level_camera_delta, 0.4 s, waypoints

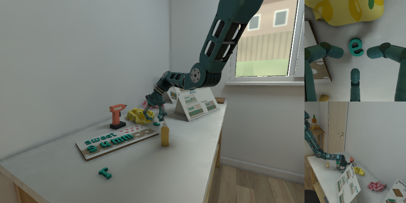R 18 256 782, 0 100 0, 100 0 10, 46, tips 0 -32 136, 27 16 136, -27 16 136. Base. Camera 287, -1 19 98, 100 3 0

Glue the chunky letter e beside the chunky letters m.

R499533504500493500499t500500500i500500500m500500500 B500500500
